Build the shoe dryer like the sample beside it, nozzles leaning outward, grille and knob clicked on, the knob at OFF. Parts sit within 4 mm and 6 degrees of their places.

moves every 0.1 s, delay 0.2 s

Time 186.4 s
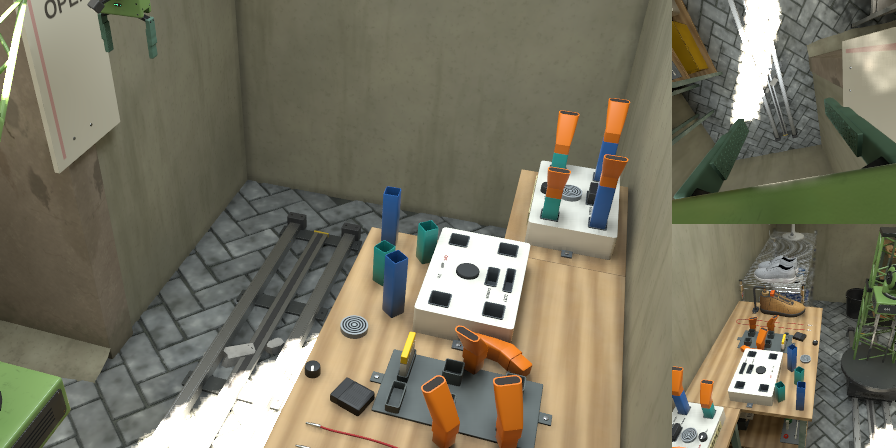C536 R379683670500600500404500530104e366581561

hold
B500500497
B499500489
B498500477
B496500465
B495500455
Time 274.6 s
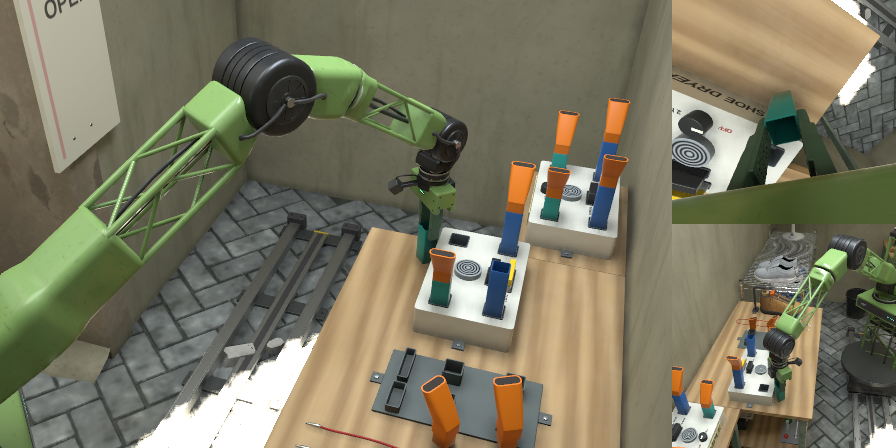C536 R548749580500600500461500592033e470630516

R503447499500504500500
R511448498500513500500
R519458496500522500500
R525481495500529500500
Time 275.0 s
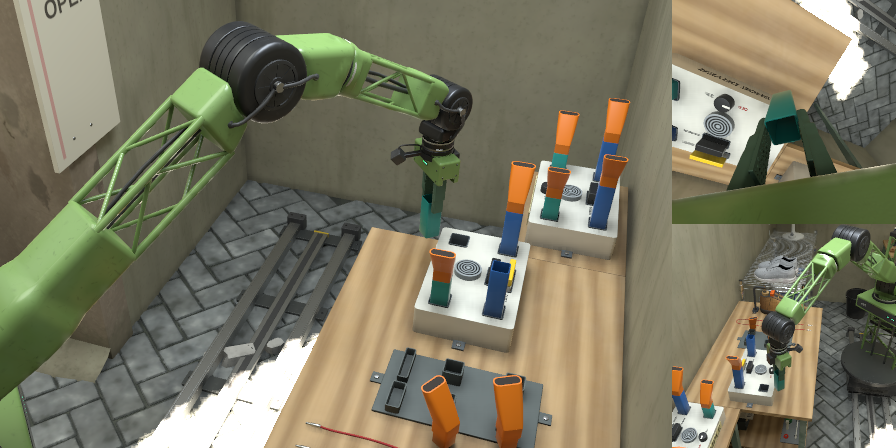C536 R549729580500600500466500594033e467622512

R527499493500533500500
R526512494500532500500
R523515495500528500500
R514515497500518500500
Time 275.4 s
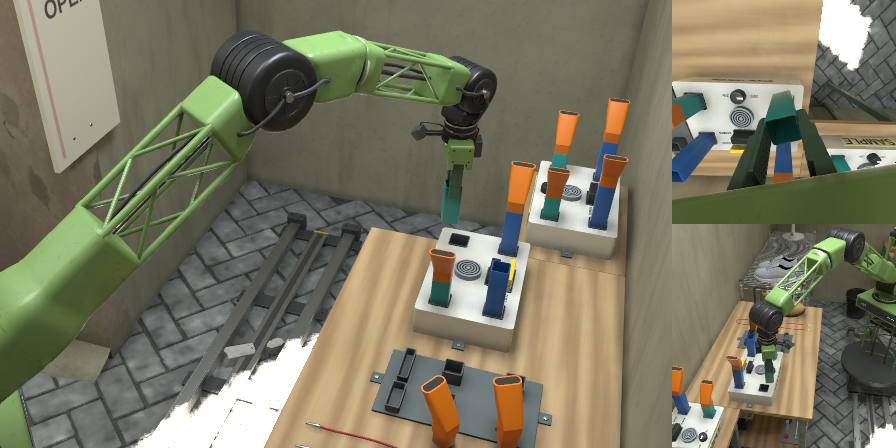C536 R560722577500600500509500600033e471625510

R506516499500507500500
R501510500500502499500
R501505500
hold
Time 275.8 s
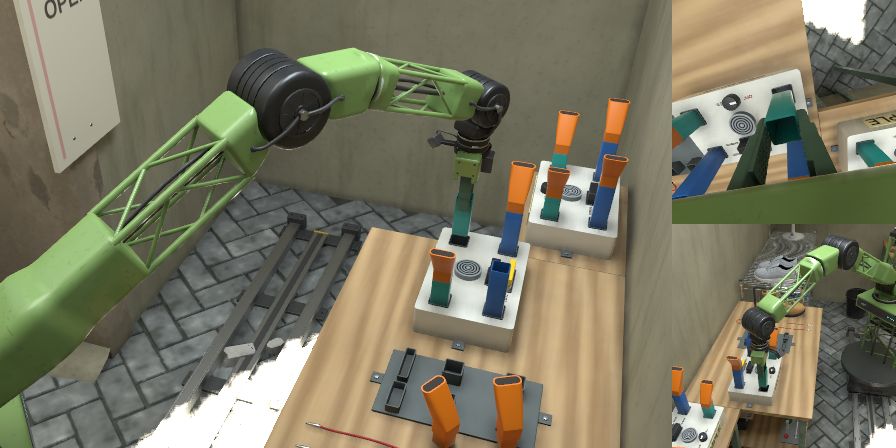C536 R565728576500600500531500595033e476632510

hold
hold
R499508500
R499515500
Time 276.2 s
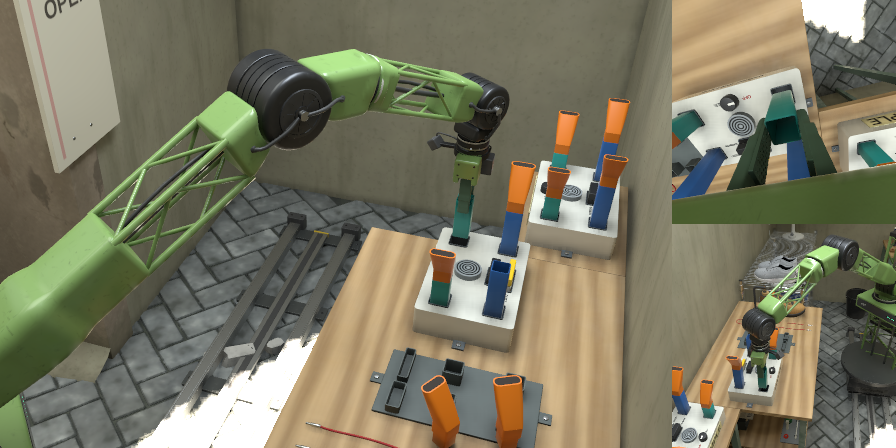C536 R565729576500600500531500595033e476632510

R499517500
R500514500
R500514500
R500517500
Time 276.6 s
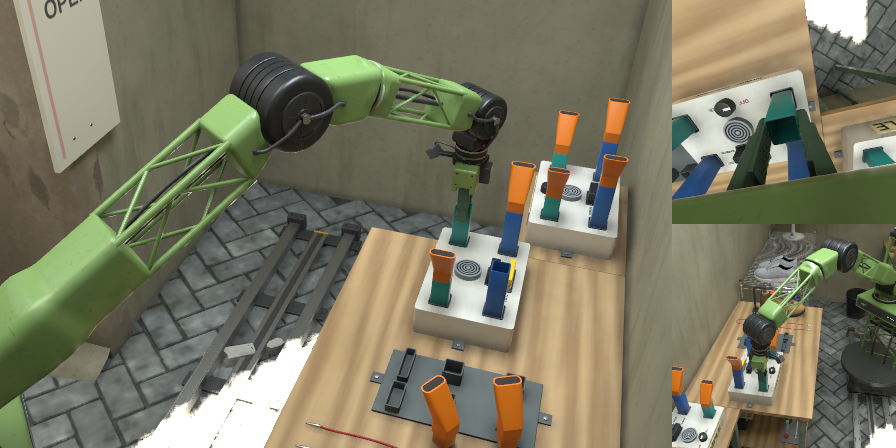C536 R565735576500600500531500595033e477634511

R500516500
R500514500
R500508500
hold
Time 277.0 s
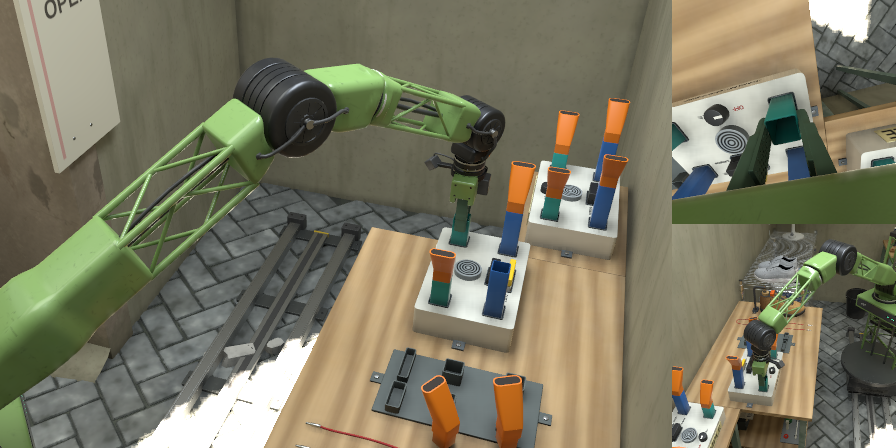C536 R565742576500600500531500595033e478637512

hold
R500503500500500500535
hold
hold
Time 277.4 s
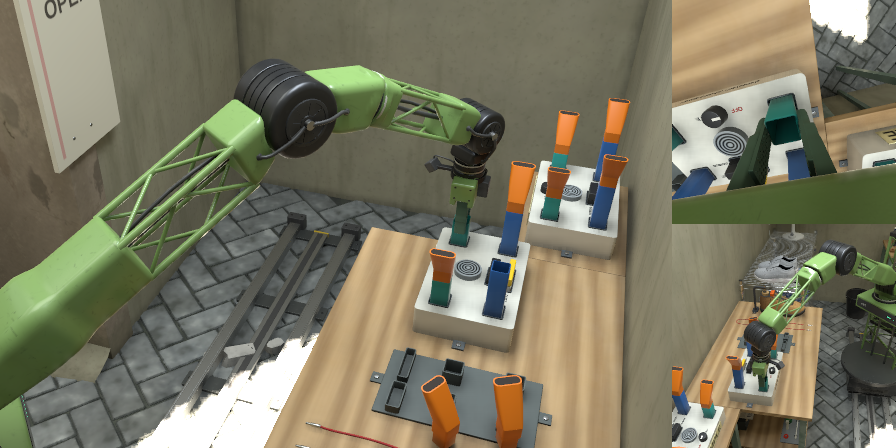C536 R565742576500600500531500595033e478637512

hold
hold
hold
R500492500
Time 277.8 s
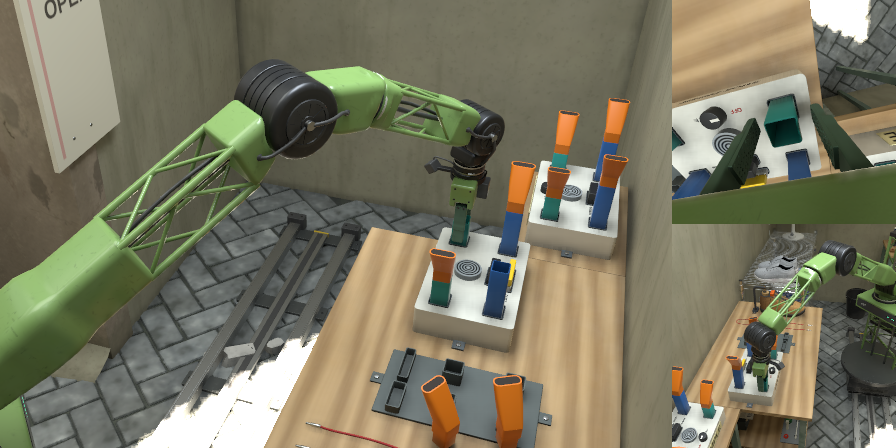C536 R565743576500600500531500595068e479637512

R500478499
R498462492
R494452481
R491447471
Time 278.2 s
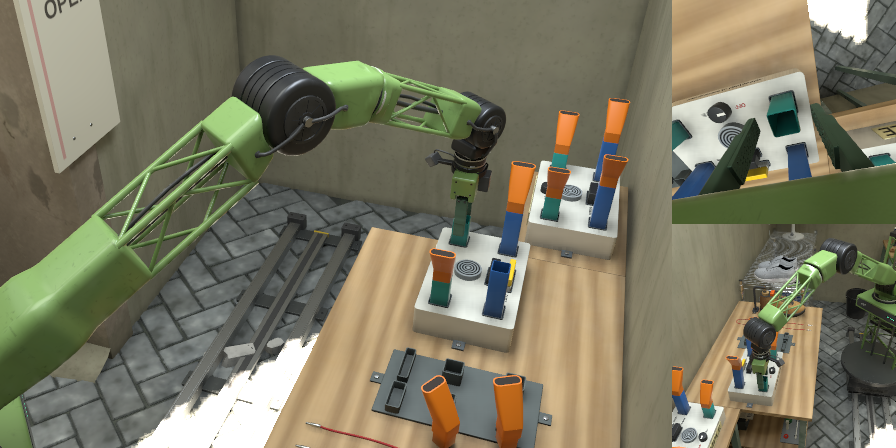C536 R565734575500600500531500595068e477632510

R490447466
R489451462
R488456458500503501500
R488466452499506501500
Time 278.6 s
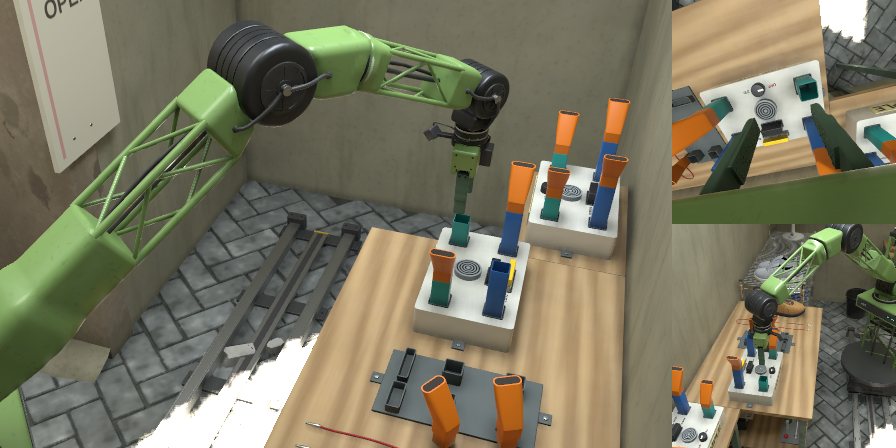C536 R561714563501600500531499595068e471618502

R488478444499509500500
R488490441500512500500
R488501439500514500500
R489509439500515501500
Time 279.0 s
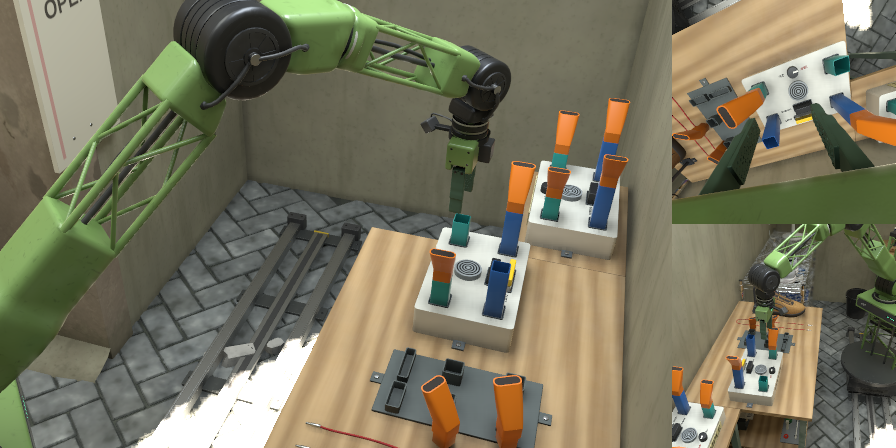C536 R556702541501600500541500591068e463600487

R489510439500515501500
R490509439499515500500
R489510439499515500500
R488513440500514500500
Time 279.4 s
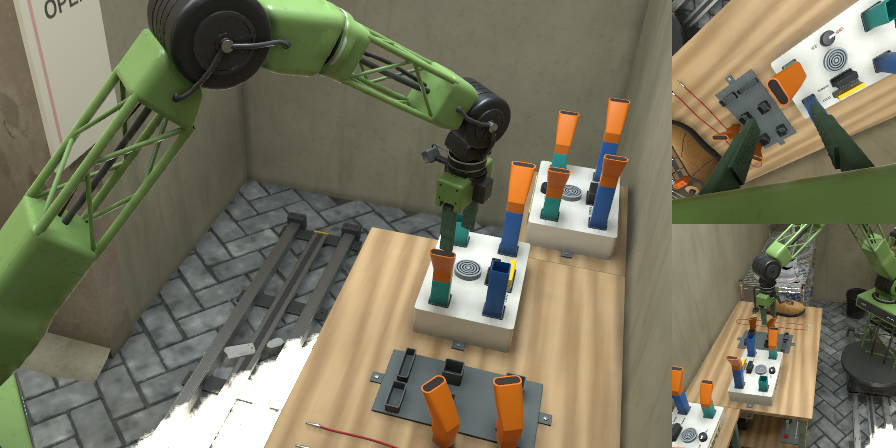C536 R551705514500600501561499580068e459589471

R488518441500512500500
R487523444499509501500
R487528446499507501500
R487531450
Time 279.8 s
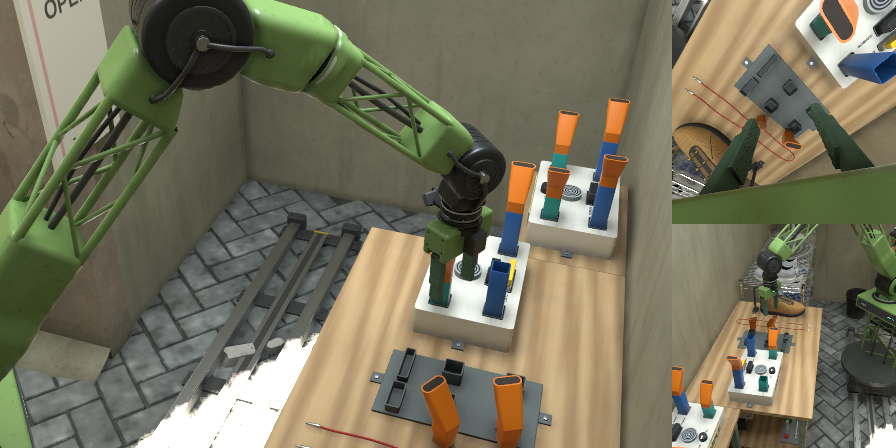C536 R546712488500600501575499566068e456582458

R487533455
R489528466500501500500
R493519478
R496509488
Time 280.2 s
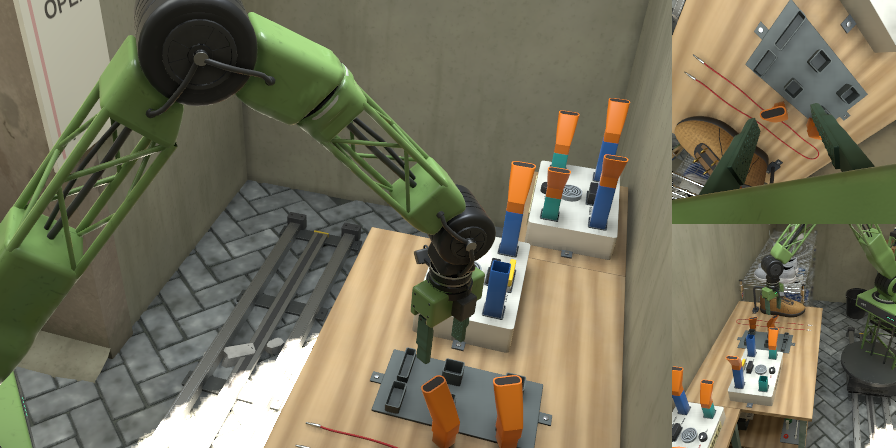C536 R540725467500600500578500562068e459582448

R498505494
hold
hold
R500500500
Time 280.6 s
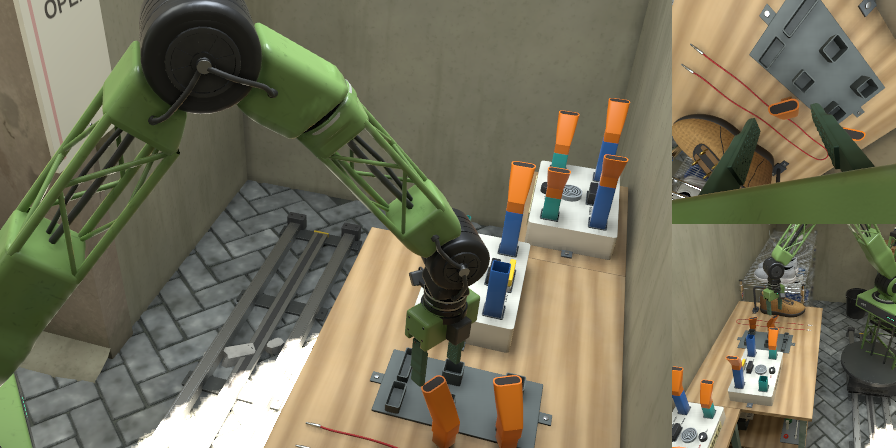C536 R538729462500600500579500562068e461582444

hold
hold
R501510500500499500504
R501521499500498500500
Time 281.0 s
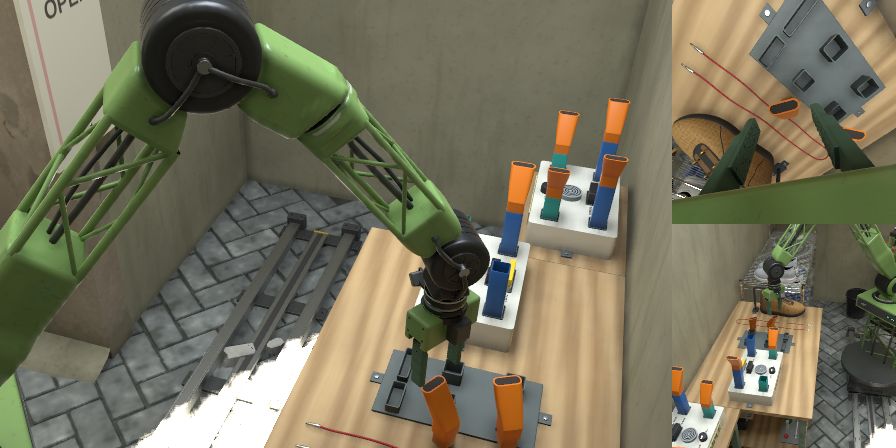C536 R539729462500600500579500562068e461582444

R501531499500498500500
R500532499
R500526500500499500500
R500517500
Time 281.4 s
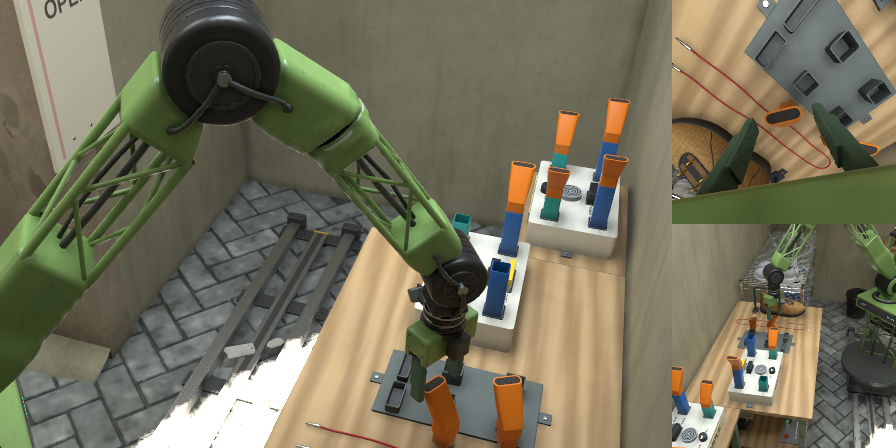C536 R539739462500600500577500564072e465586445

R500507500
hold
hold
hold
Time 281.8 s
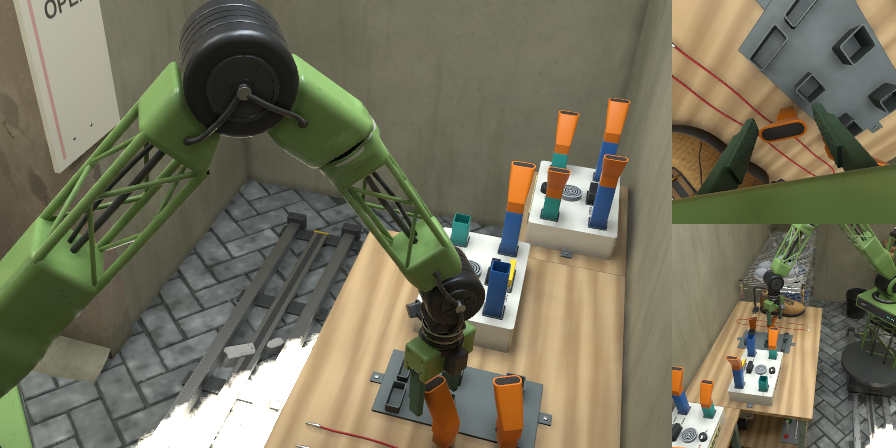C536 R539745462500600500577500564072e470591446

R500500500500500500464
hold
hold
hold
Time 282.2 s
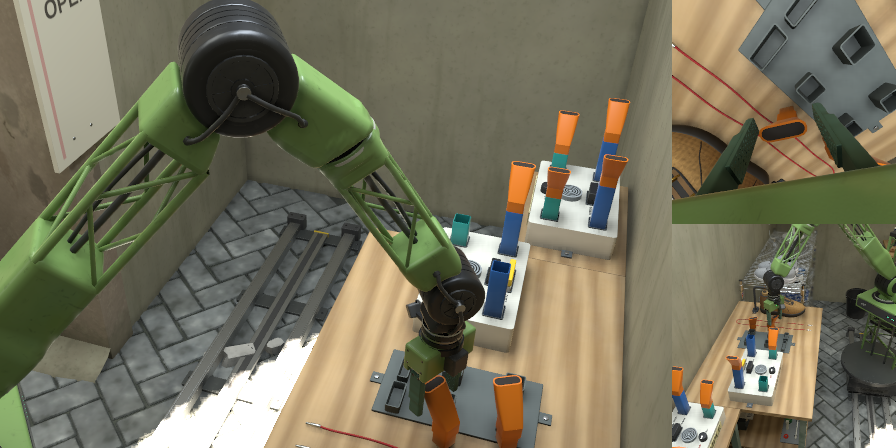C536 R539745462500600500577500564069e470591446

hold
hold
hold
hold
